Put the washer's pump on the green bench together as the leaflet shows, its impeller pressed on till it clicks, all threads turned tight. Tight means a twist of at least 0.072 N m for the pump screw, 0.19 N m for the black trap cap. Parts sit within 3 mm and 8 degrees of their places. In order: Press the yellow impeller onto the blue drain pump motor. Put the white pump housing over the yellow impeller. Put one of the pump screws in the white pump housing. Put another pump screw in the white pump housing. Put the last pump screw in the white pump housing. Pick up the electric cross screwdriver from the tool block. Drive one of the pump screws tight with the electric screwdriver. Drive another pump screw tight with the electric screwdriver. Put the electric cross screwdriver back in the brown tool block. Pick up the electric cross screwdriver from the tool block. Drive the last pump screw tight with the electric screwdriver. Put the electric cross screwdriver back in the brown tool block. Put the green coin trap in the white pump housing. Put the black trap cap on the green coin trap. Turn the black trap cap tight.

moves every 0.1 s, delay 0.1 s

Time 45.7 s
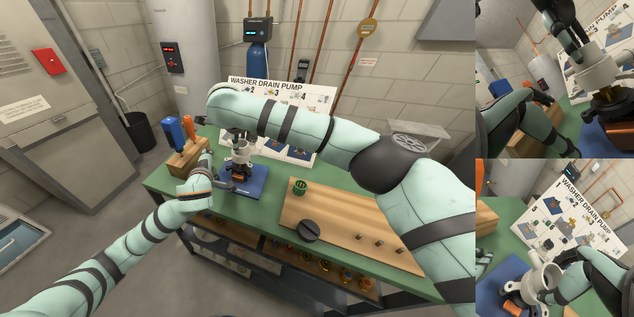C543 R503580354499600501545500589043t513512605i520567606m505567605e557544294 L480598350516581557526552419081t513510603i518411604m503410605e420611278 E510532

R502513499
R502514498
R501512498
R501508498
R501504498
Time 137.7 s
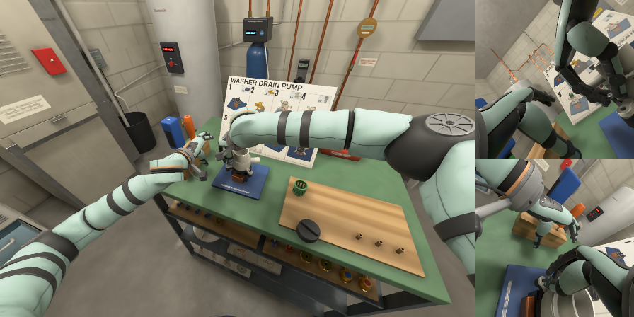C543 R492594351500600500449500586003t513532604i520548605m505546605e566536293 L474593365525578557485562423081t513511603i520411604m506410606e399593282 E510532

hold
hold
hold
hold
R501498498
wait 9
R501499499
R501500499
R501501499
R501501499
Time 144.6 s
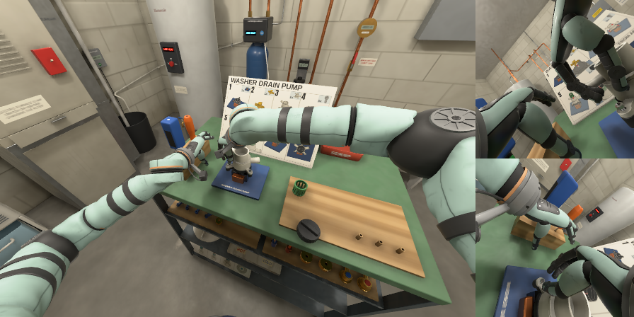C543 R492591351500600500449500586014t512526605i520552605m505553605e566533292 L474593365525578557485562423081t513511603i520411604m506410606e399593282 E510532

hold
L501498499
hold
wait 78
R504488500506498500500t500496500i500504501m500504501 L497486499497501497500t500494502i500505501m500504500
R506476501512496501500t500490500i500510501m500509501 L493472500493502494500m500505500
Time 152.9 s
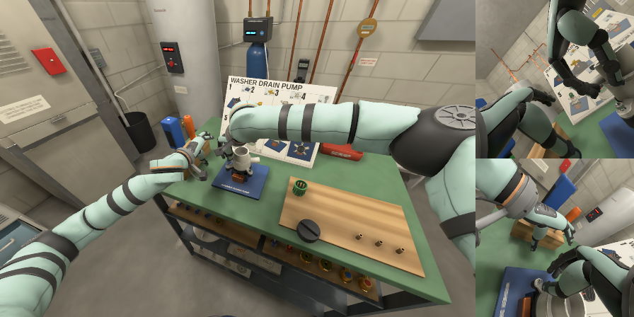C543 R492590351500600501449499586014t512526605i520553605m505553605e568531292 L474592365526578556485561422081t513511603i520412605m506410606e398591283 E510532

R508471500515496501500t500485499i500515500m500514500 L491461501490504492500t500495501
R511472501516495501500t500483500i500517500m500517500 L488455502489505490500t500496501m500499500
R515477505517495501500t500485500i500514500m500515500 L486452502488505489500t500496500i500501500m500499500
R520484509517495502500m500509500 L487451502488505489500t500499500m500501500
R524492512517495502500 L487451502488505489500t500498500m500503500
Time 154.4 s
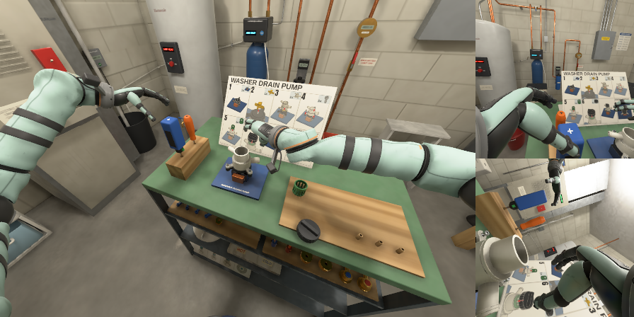C543 R515580365489574566435444552060t512503605i520575606m506575605e597549284 L439559369578562490481507402076t513505605i520416606m506416606e387565285 E510532

L492525500493503495500
L497512499497501498500
L500502498
hold
L501498499500500500500
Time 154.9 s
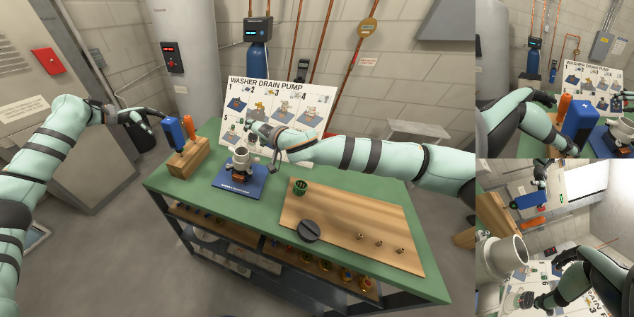C543 R515580365489574566435444552060t512503605i520575606m506575605e597549284 L436569370582555482478500402076t513505605i520416606m506416606e388568285 E510532

hold
hold
L508502498500507500500
L516507497500514500500
L520510496500514501500
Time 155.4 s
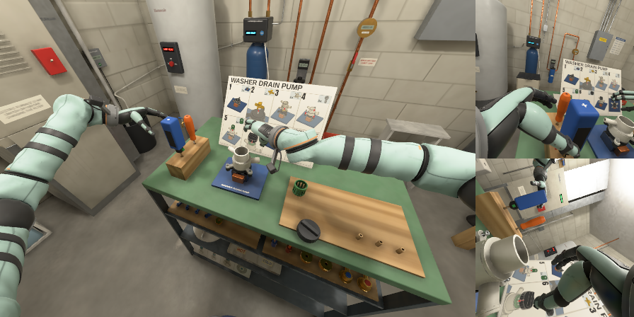C543 R515580365489574566435444552060t512503605i520575606m506575605e597549284 L438570370580554475471500404076t513505605i520416606m506416606e392569289 E510532

L521510494500511501500
L522512490
L522512489
L516509491
L510505494
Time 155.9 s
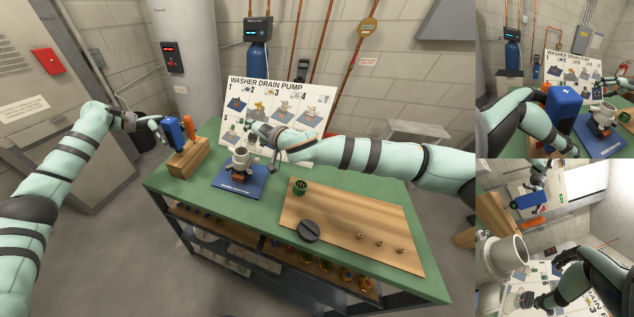C543 R515580365489574566435444552060t512503605i520575606m506575605e597549284 L449577366576555465459500409076t513505605i520416606m506416606e394574289 E510532

L505502496
hold
L501498499500501500500
Lt500499500i500502500m500502500
Lt500496500i500504500m500504500
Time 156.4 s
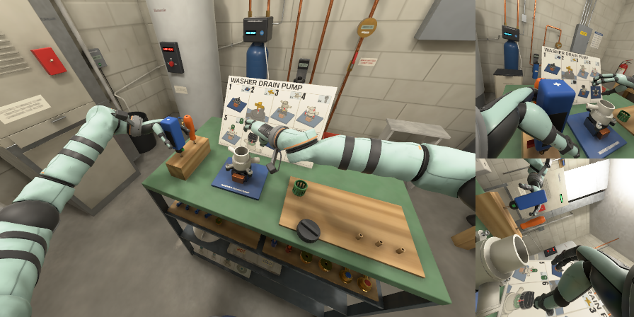C543 R515580365489574566435444552060t512503605i520575606m506575605e597549284 L451579365576555465458500409076t513505605i520416606m506416606e394575289 E510532

Li500504500m500504500
Lt500497500i500504500m500504500
Lt500497500i500504500m500505500
Li500504500
Lt500497500i500504500m500505500
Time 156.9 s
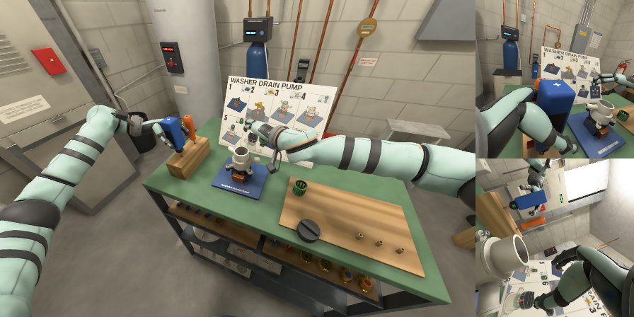C543 R515580365489574566435444552060t512503605i520575606m506575605e597549284 L451579365576555465458500409065t513500605i520423606m505423606e394575289 E510532

Li500504500m500505500
Lt500498500i500504500m500505500
Lt500498500i500504500m500505500
Lt500498500i500504500m500505500
Lt500498500i500504500m500505500
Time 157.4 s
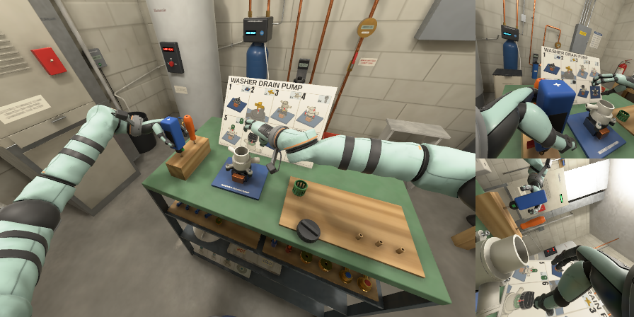C543 R515580365489574566435444552060t512503605i520575606m506575605e597549284 L451579365576555465458500409055t513497605i520429606m505430606e394575289 E510532

Lt500498500i500505500m500505500
Lt500498500i500505500m500506500
Lt500498500i500505500m500506500
Lt500498500i500505500m500501500
Lt500501500i500506500
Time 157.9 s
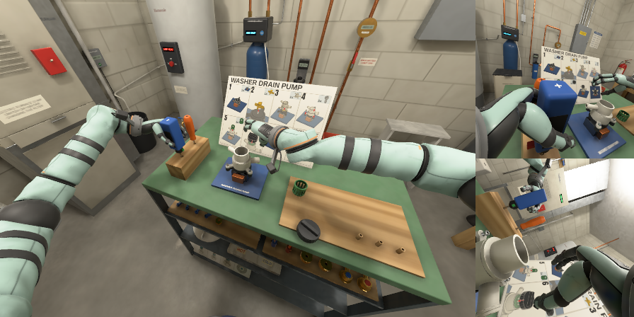C543 R515580365489574566435444552060t512503605i520575606m506575605e597549284 L451579365576555465458500409046t513494605i520436606m506436606e394575289 E510532

Lt500502499i500506499
Li500506500
Li500501500m500501500
Lt500489500i499505499m500507498
Lt501477498i498510497m500512496
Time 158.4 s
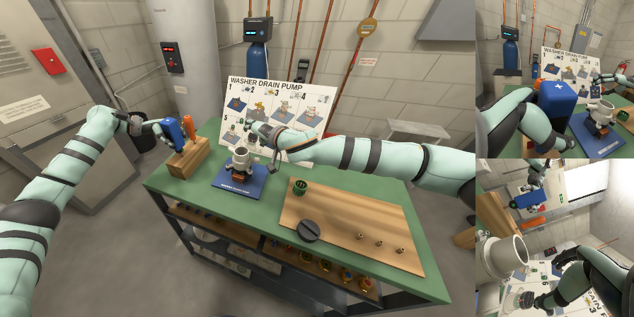C543 R515580365489574566435444552060t512503605i520575606m506575605e597549284 L451579365576555465458500409044t513496604i520441606m505436606e394575289 E510532

Lt502469495i498514496m499515495
L500495498t502476495i498514495m499514495
L500490498t502474493i498518495m499519494
L500482498
L501475498
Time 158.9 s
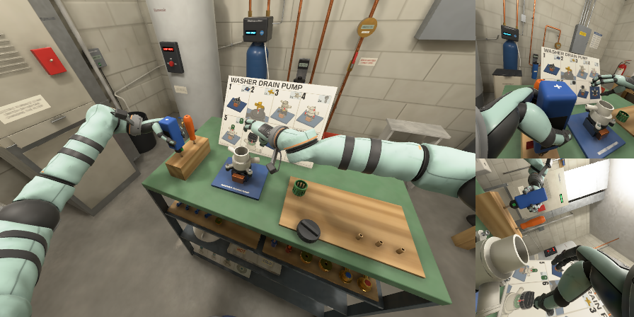C543 R515580365489574566435445552060t512503605i520575606m506575605e597549284 L451577364576555465458500409032t513487604i520445605m505439605e394573289 E510532

L501466498t502473493
L500462498
L501467499
L501476499
L501486498
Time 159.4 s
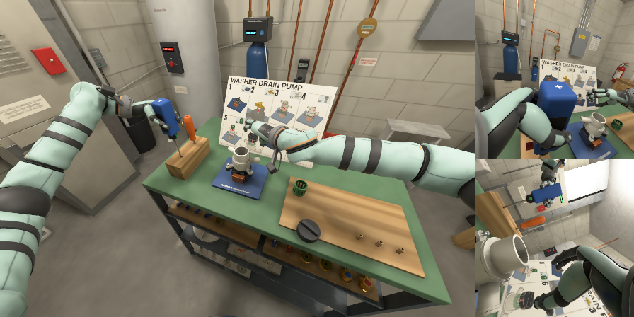C543 R515580365489574566435444552060t512503605i520575606m506575605e597549284 L451561365576555465458500409032t513488604i520446605m505441605e394565292 E510532

hold
hold
hold
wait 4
R501499492501506502500e499507501 L513494494500503500500
R501500486501513505500 L526491489500508500500
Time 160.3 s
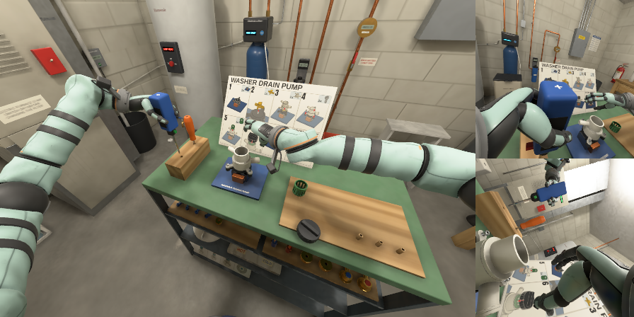C543 R515580365490574566436444553060t512503605i520575606m506575605e597550284 L452559364576555464457500409032t513488604i520446605m505441605e395564293 E510532

R501500484501516506500 L539491485500513501500
R501500483502516506500 L547492482500516501500
R501500484502516506500 L551494480501518500500
R500500484502517506500 L551494480501518500500
R500501484502517506500 L550494481500517500500
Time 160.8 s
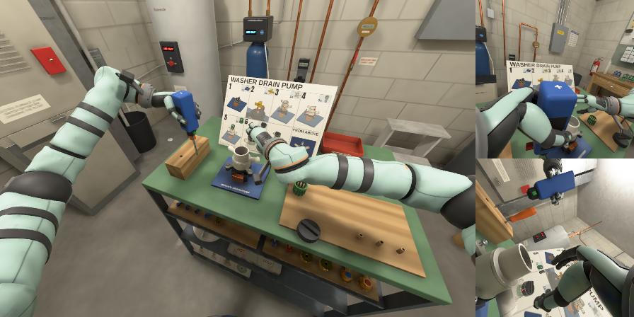C543 R516580357501572569461437567060t512503605i520575606m506575605e594562284 L475556355562555445434500425032t513488604i520446605m505441605e407564302 E510532

R500500484502517506500e483524502 L548496482500516500500
R500500484502516506500e481523501 L537501485500512500500
R500500485502514505500e481523500 L524504489500507500500
R500500490501509502500 L511503494501503500500
hold
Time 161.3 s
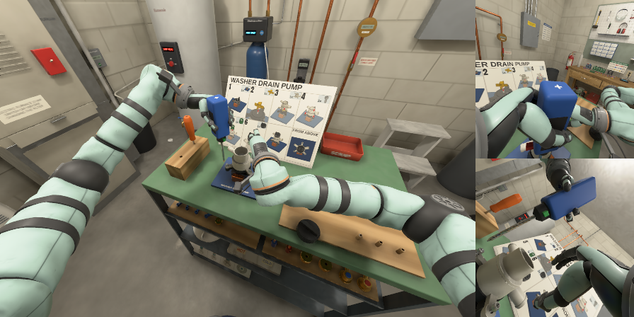C543 R516581349513571569488432572060t512503605i520575606m506575605e585574285 L494557347548555432419499442032t513488604i520446605m505441605e418565307 E510532

hold
hold
hold
R500498498
L501499499
L503500500
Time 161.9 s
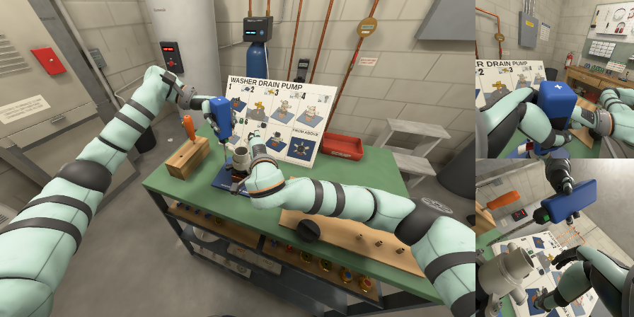C543 R516582349515571569488432572060t512503605i520575606m506575605e585575285 L494557347548555432419500442032t513488604i520446605m505441605e418565307 E510532

L503501499
L502502499
L501502499
L501501498
L501501498
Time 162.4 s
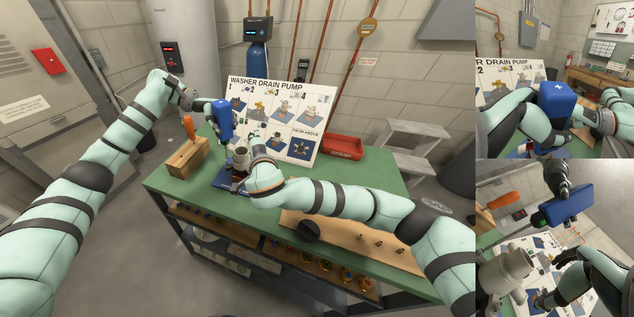C543 R516582349515571569488432572060t512503605i520575606m506575605e585575285 L495559348548555432419500442032t513488604i520446605m505441605e419566307 E510532

L500502498
L500502498
L501503499
L501504499t500472493i498514495m499516494
hold
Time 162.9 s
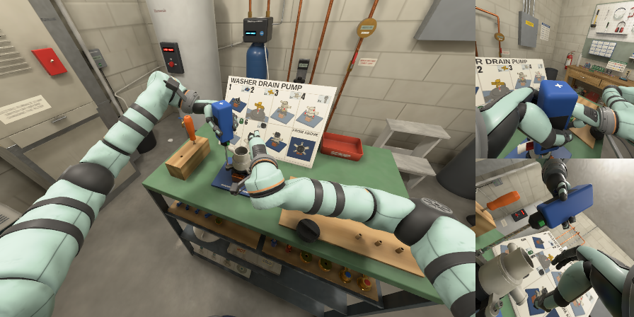C543 R516582349515571569488432572060t512503605i520575606m506575605e585575285 L495560348548556432419500442032t514488604i520446605m505441605e419567308 E510532

hold
L500503500
hold
hold
L500503499
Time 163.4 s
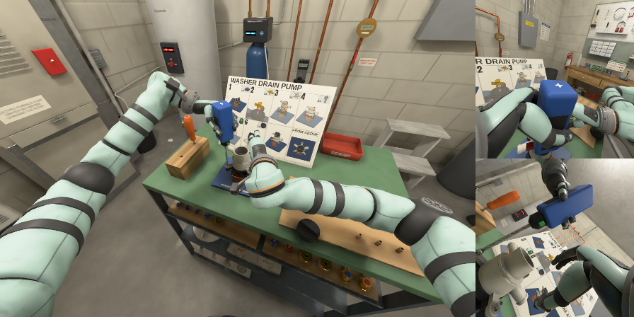C543 R516582349515571569488432572060t512503605i520575606m506575605e585575285 L495560348548556432419500442031t514488604i520446605m505441605e419567308 E510532

Lt498472493
hold
hold
L500503499
hold
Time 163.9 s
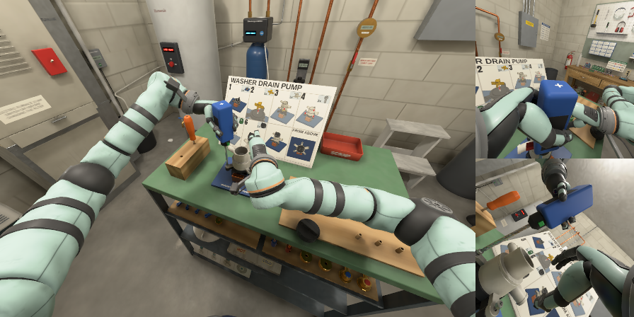C543 R516582349515571569488432572060t512503605i520575606m506575605e585575285 L495561348548556432419500442031t514488604i520446605m505441605e419567308 E510532

hold
hold
hold
hold
hold
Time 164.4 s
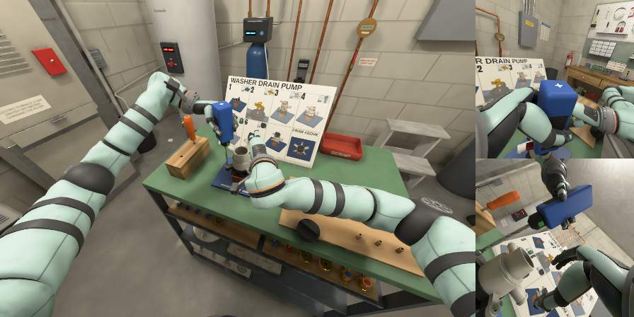C543 R516582349515571569488432572060t512503605i520575606m506575605e585575285 L495561348548556432419500442031t514488604i520446605m505441605e419567308 E510532

hold
Lt497472492
hold
hold
hold
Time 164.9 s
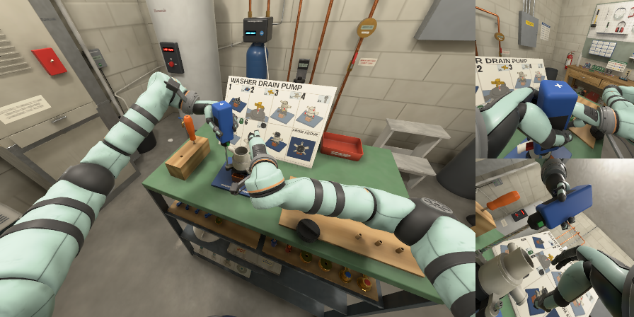C543 R516582349515571569488432572060t512503605i520575606m506575605e585575285 L495561348548556432419500442031t513488604i520447605m505441605e419567308 E510532

hold
hold
L500502499
hold
hold
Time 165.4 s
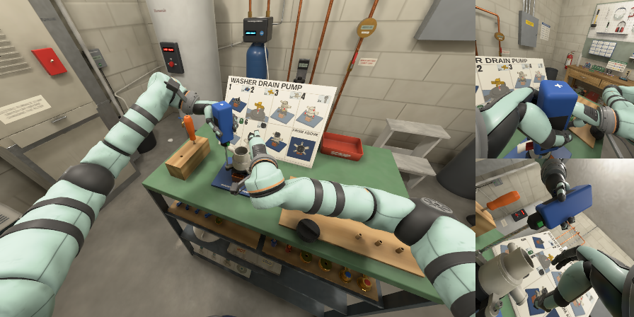C543 R516582349515571569488432572060t512503605i520575606m506575605e585575285 L495561348548556432419500442031t513488604i520447605m505441605e419567308 E510532

hold
hold
hold
hold
hold
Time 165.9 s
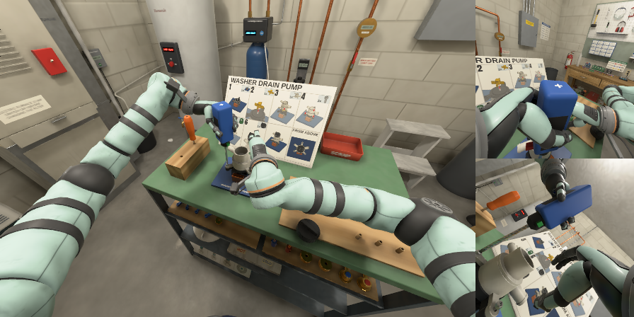C543 R516582349515571569488432572060t512503605i520575606m506575605e585575285 L495561348548555432419500442031t513488604i520447605m505441605e419567307 E510532

hold
hold
hold
hold
hold
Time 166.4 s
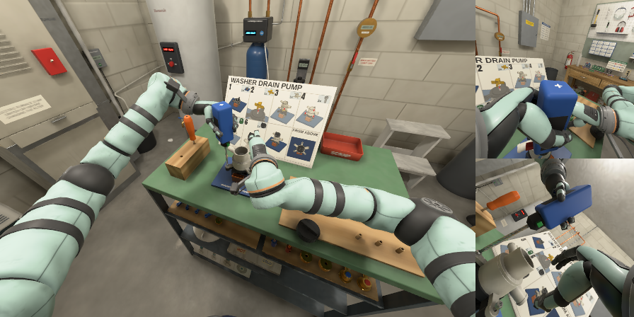C543 R516581349515571569488432572060t512503605i520575606m506575605e585575285 L495561348548555432419500442031t513488604i520447605m505441605e419567307 E510532

hold
hold
L500502499
hold
hold
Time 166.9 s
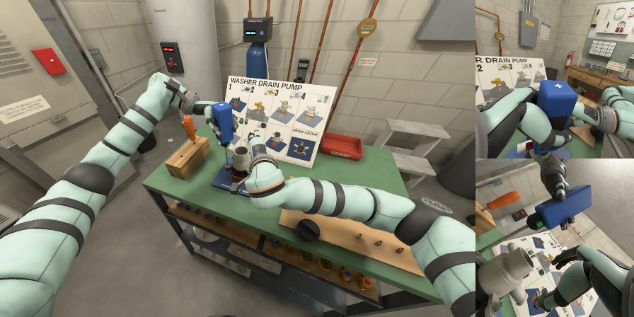C543 R516581349515571569488432572060t512503605i520575606m506575605e585575285 L495561348548555432419500442032t513488604i520447605m505441605e419567307 E510532

hold
hold
Lt497472493m500516494
hold
hold
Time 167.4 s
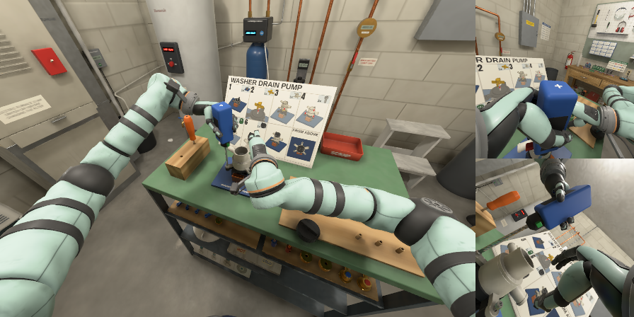C543 R516581349515571569488432572060t512503605i520575606m506575605e585575285 L495561348549555433419500441032t513488604i520447605m505441605e419567307 E510532

hold
hold
hold
hold
hold
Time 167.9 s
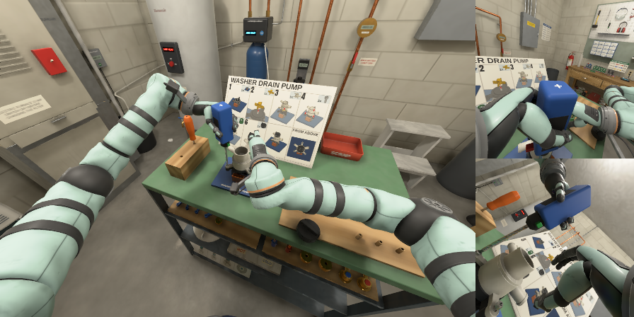C543 R516581349515571569488432572060t512503605i520575606m506575605e585575285 L495561348550556433420501441031t513488604i520447605m505440605e418568307 E510532

hold
L501502498
hold
hold
hold
hold
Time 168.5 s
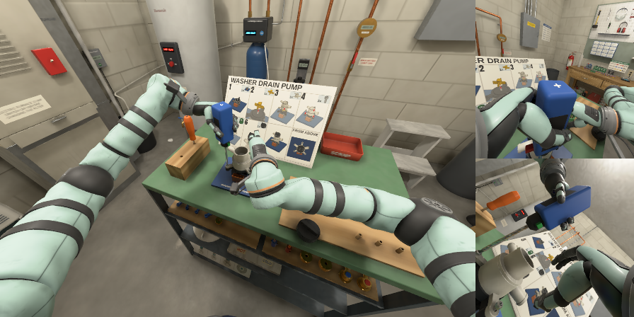C543 R516581349515571569488432572060t512503605i520575606m506575605e585575285 L495561348550556433420501440030t514486604i520447605m505440605e418568307 E510532

L500502499
hold
hold
Lt495475493
hold
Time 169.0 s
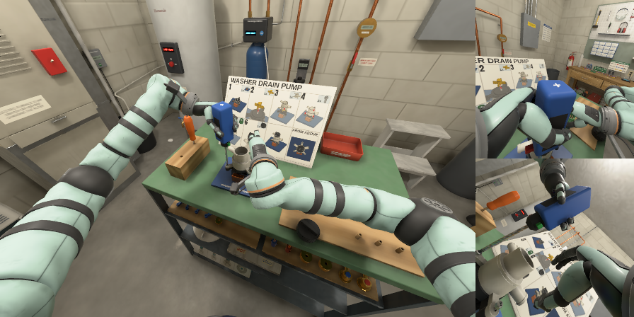C543 R516582349515571569488432572060t512503605i520575606m506575605e585575285 L495561348550556434420501440029t514485604i520447605m505440605e418568307 E510532

hold
hold
hold
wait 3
L500501499499496501500
L500499499499490501500
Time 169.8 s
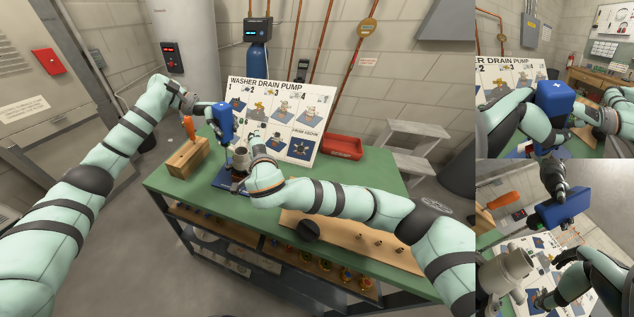C543 R516582349514571569488432572060t512503605i520575606m506575605e585575285 L495561348552555435422500437029t513485604i520447605m506440605e417568306 E510532

L500496499500493501500
L500494499
L500490499
R502499499501500501500 L501487498
R509504499502498504500 L504486490501501501500
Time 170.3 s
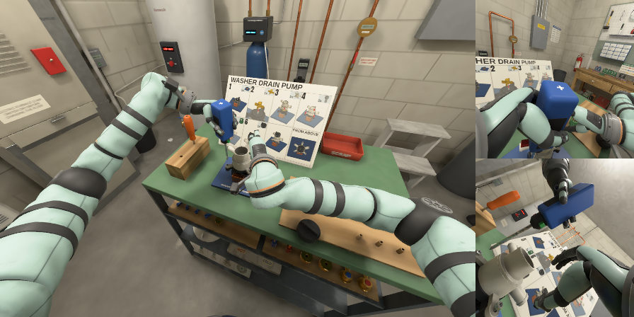C543 R516582349514571569489431572060t512503605i520575606m506575605e585575284 L495558348556555438426499433028t507485603i520447604m505440606e415567305 E510532

R516509499502496507500 L508487481501503501500
R522513500503495509500 L517489474500504501500t505476494m499517493
R525515501504494510500 L526491473500505500500
R522514501503494509500e528499484 L534495485500506500500
R517511500502496507500e520498488 L537498500500506500500t505476494
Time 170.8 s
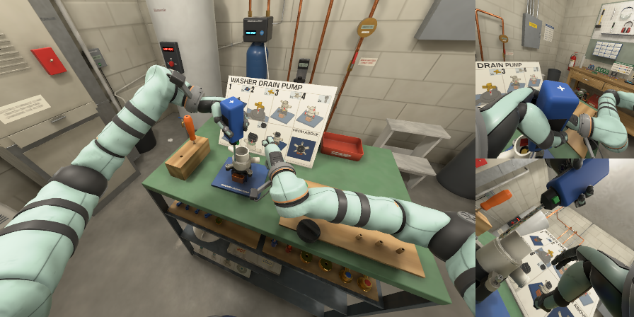C543 R526589350496567574493426567060t512503605i520575606m506575605e600576277 L506554337550556434421499439028t507485603i520447604m505441605e419566308 E510532

R510506500501498504500 L527504507500504500500
L514508506500502500500t506475494
L505505502
L500501499
hold
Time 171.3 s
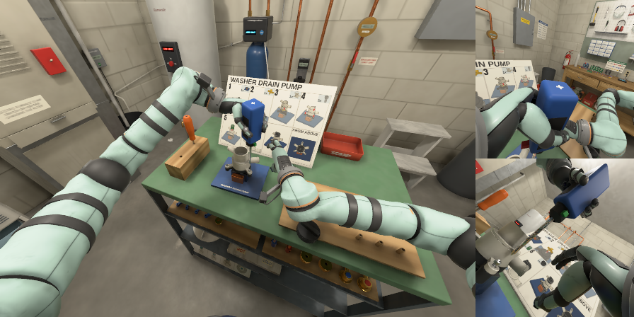C543 R528591350493566574495425566060t512503605i520575606m506575605e603576275 L514557339547555431418499442029t510485604i520447604m505441605e427566310 E510532

hold
hold
hold
Lt505475494
R499498500 L499498499
R499498500501500501500
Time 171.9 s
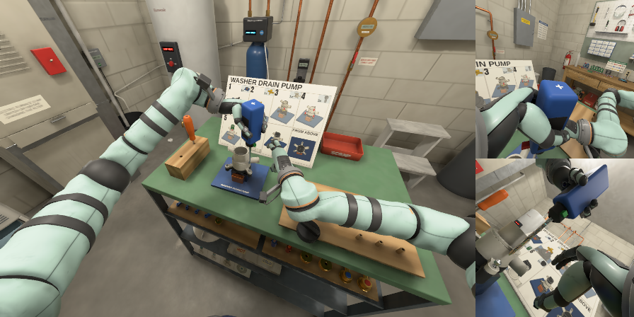C543 R528591351493567574495425566060t512503605i520575606m506575605e602576275 L514557340548555432418499442029t511485604i520447604m505441605e427566310 E510532

hold
R500498498500500500500
hold
L499497498499500499500
R501499499 L499498496497500498500
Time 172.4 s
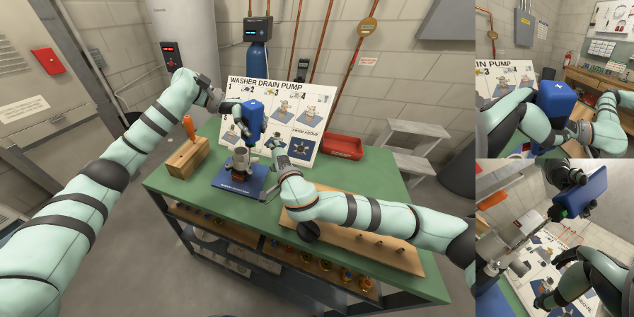C543 R528591351492566575495425566060t512503605i520575606m506575605e602576275 L514557340548554431418499442029t512486604i520447604m505441605e427567310 E510532

L500499496497500498500
L500500497
L500500498
hold
hold
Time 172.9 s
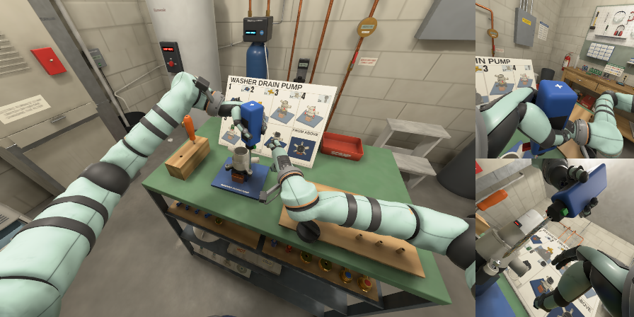C543 R528591351492566575495425566060t512503605i520575606m506575605e603576275 L514558339549551430418499442029t512486604i520447604m505441605e427568309 E510532

L500500498t504474493
L500502498
L500503498
L500502498
L500502498
L500503499
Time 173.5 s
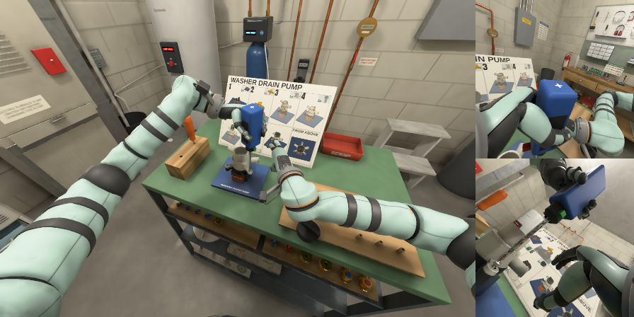C543 R528591351492566575495425566060t512503605i520575606m506575605e603576275 L514559339549552430418499442028t513485604i520447604m505441605e426569309 E510532

L500504499
L500505500
L500505500
hold
hold
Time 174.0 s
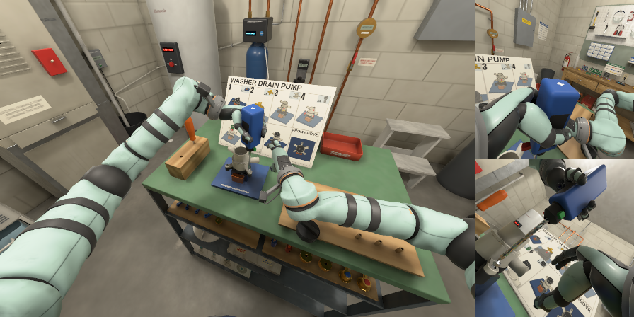C543 R528591351492566575495425566060t512503605i520575606m506575605e602576275 L514560339549552430418500442028t514485604i520447604m506442605e426570309 E510532

hold
hold
hold
hold
L499503499
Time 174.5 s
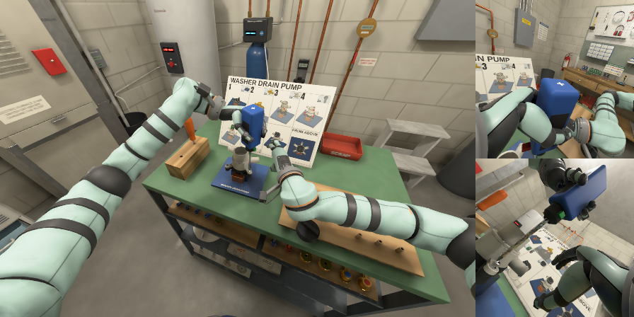C543 R528591351492566575495425566060t512503605i520575606m506575605e602576275 L514560339549551430418500442028t514485604i520447604m506442605e427570309 E510532

hold
hold
hold
Lt500475493i498512496m499516493
L499503499
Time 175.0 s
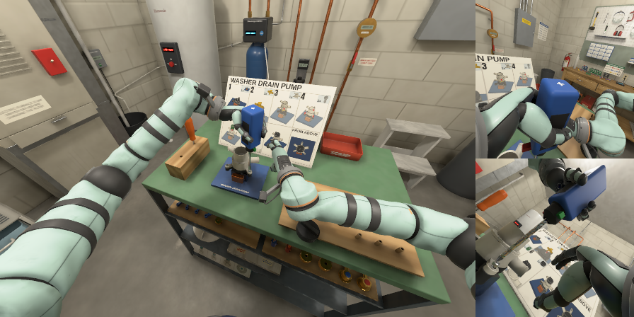C543 R528591351492566575495425566060t512503605i520575606m506575605e602576275 L514560339549551430418500442028t515485604i520447604m506442605e426570309 E510532

hold
hold
hold
hold
hold
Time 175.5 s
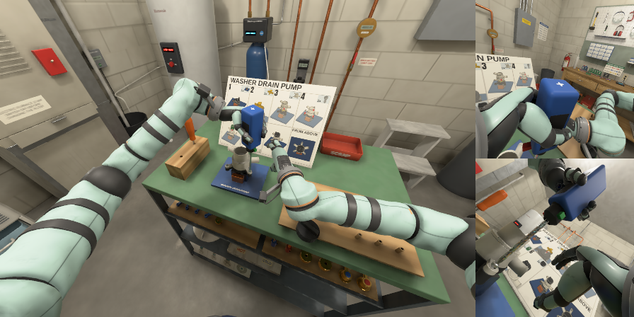C543 R528591351492566575495425566060t512503605i520575606m506575605e602576275 L514561339549551430418500442028t515485604i521448604m506442605e426570309 E510532

hold
hold
hold
hold
hold
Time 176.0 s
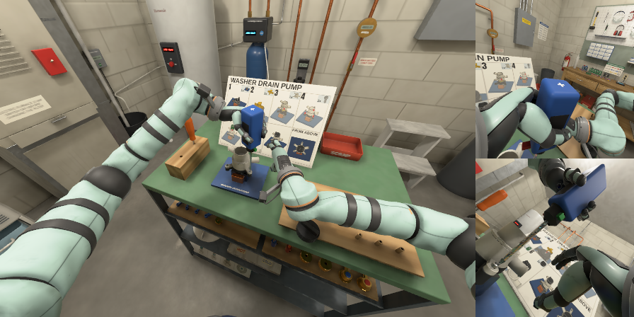C543 R528591351492566575495425566060t512503605i520575606m506575605e602576275 L514561339549551430418500442028t514485604i521448604m506442605e426571309 E510532

hold
hold
hold
hold
hold
